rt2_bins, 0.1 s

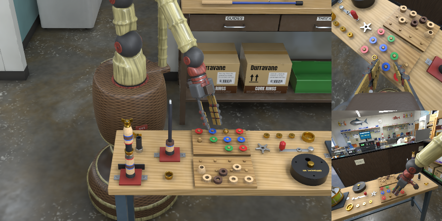R 542 200 66, 42 15 -89, 35 -94 0, 44. Base. Camera 1798 -462 1153, -76 28 -59, 34 94 0

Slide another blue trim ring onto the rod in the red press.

0 128 129 128 127 128 129 170 128 128 128
